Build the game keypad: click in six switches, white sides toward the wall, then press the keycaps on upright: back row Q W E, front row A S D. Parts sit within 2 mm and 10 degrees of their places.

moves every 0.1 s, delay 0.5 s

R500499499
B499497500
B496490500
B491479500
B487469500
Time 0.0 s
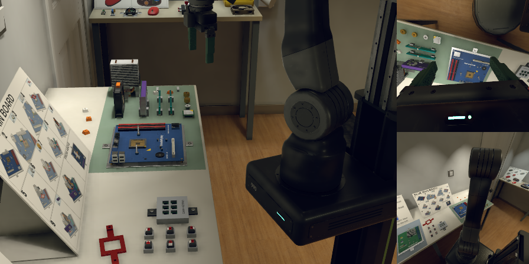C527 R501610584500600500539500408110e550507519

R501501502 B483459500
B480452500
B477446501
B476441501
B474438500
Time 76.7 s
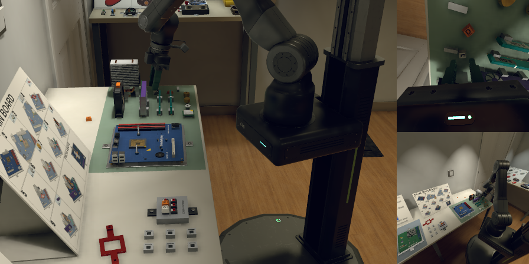C527 R460666655481598491539500408025e506530622

hold
R501499499501501500497
hold
R501499499500500500500
R501500500500500500497
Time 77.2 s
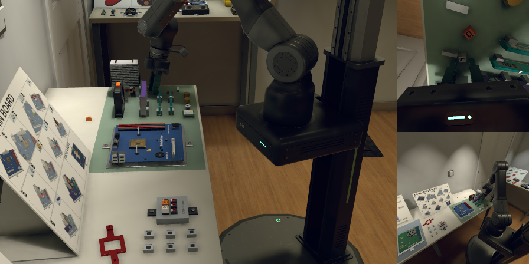C527 R459669655481598491539500408025e504533623

R501500500500500500500
R501499499500500500497
hold
R501499499500500500497
hold
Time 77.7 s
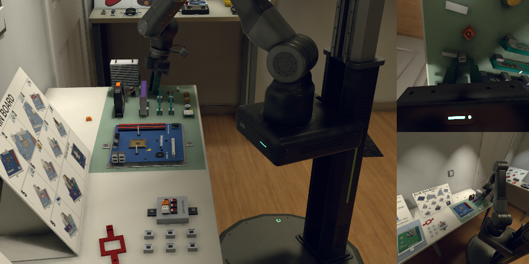C527 R459669655481598492538500408019e504533623

R500500500500500500497
hold
hold
hold
hold
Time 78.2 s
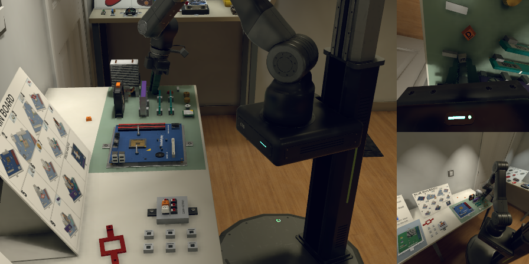C527 R460669655481598492538500408014e504533623

R501495499
R502491500
R502487500
R502485500
R502477498500503500500
R503467495500506500500
R505456484500510500500
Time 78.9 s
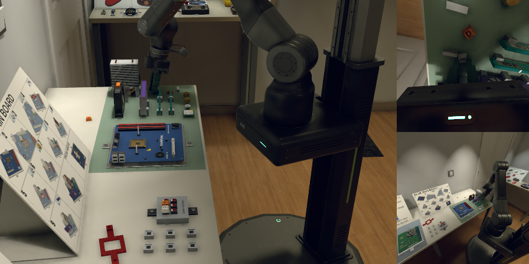C527 R460668655481598492538500408014e505532622

R507451471500514500500
R508461455500517500500
R509477442500518500500
R508491435500519500500
R508497434500520500500
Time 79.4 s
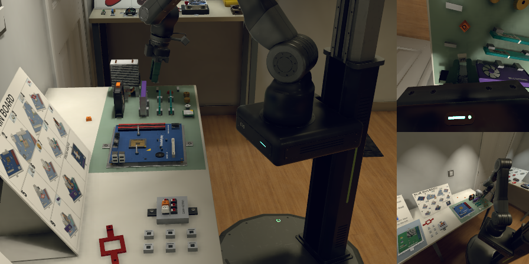C527 R460656654481598493532500405014e511526618

R508500434499522500500
R508500433499523500500
R508499433500523500500
R509500433500523500500
R509500433499524501500
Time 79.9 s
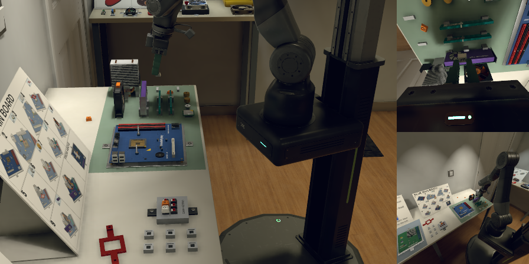C527 R465642623480598501497501400014e528512595

R508500434499524501500
R508500434499524500500
R508500433499525500500
R508500433499524500500
R508500433499524500500
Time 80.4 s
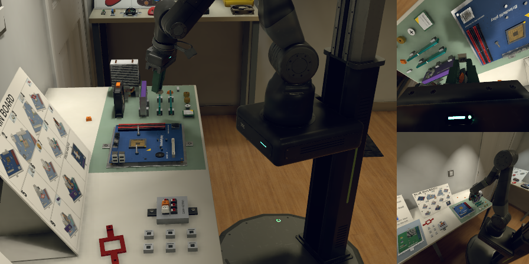C527 R469642592481598509460501408014e533510582

R508501434499523500500
R507501434499522499500
R507500433499522499500
R507500433499521500500
R508500433499519500500
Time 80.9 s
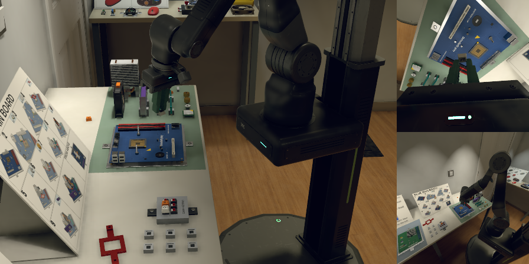C527 R473641557486598517425500434013e535511566

R508502434499518499500
R508509436499517499500
R507518442499515500500
R505528457499510500500
R503533474
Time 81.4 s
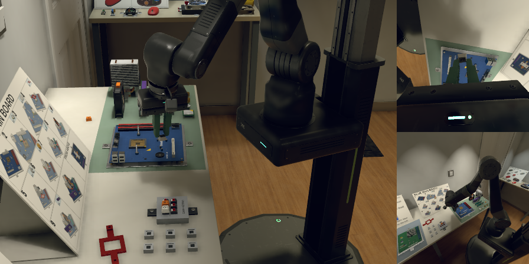C527 R478642518493598521404500472013e533519545

R501528489
R500518497499501500500
R500507501
R500502501
hold
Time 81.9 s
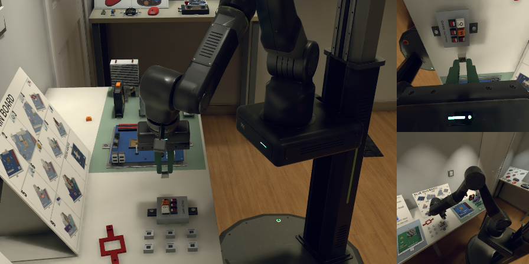C527 R481651492498598522400500493013e531528529

hold
hold
hold
R500499503
hold
hold
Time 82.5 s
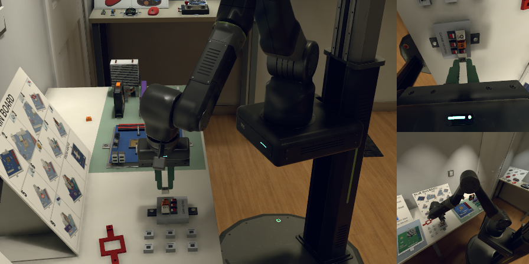C527 R481657491499598521400500494013e528534523

hold
R501506501
R501512501
R501512501
R501508501
R501506502
R500505502
